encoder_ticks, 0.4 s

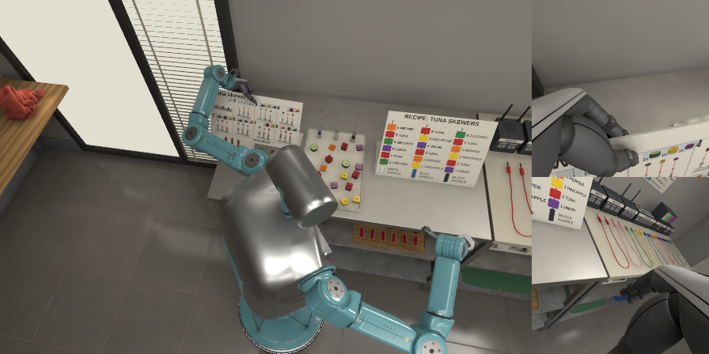R joints 65 48 -46 110 49 -90 45, 536 -255 221, 0 0 -100, 100 0 0, 96, tips 15 -12 123, 21 106 124, 4 106 125. L joints 117 127 -88 83 103 -84 33, 203 663 245, 37 -64 -67, -52 -74 42, 1, tips 16 -35 125, 21 -51 126, 6 -52 123. Torso joints 353. Base. Camera -142 -426 1433, 16 50 -85, 91 -40 -6
2792,2594,1526,3299,2608,1020,2558,96,15,-12,123,21,106,124,4,106,125,3382,3495,1052,2988,3224,1091,2426,1,16,-35,125,21,-51,126,6,-52,123,353,0,0,2048

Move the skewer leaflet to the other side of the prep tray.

2792,2594,1525,3299,2608,1020,2558,96,15,-12,123,21,106,124,4,106,125,3383,3496,1052,2989,3224,1091,2426,32,16,-20,124,21,-73,126,5,-71,125,353,0,0,2048
